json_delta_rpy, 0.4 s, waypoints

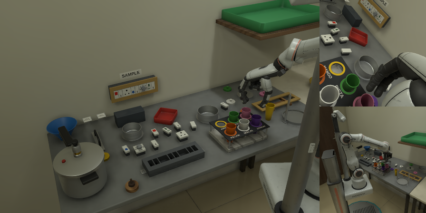R 443 161 168, -1 2 -100, 61 79 1, 56, tips 21 28 176, 34 105 178, 9 105 178, -14 57 94, -30 55 85. Base. Camera -692 509 842, 85 6 -52, 4 -100 -6

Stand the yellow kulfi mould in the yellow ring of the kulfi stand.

{"arm": {"position": {"x": 95.6, "y": -116.2, "z": -45.5}, "rotation": {"roll": -0.8, "pitch": -0.3, "yaw": -15.3}, "thumb": {"thumb_x": 0.1, "thumb_y": 0.6, "thumb_z": 0.0}, "index": {"index_x": 0.0, "index_y": 0.1, "index_z": 0.0}, "middle": {"middle_x": 0.0, "middle_y": 0.1, "middle_z": 0.0}, "ring": {"ring_x": -0.1, "ring_y": 0.4, "ring_z": -0.1}, "little": {"little_x": 0.4, "little_y": 0.1, "little_z": 0.1}}, "base": {"forward": -0.1, "left": 0.0, "turn_left": 0.0}}
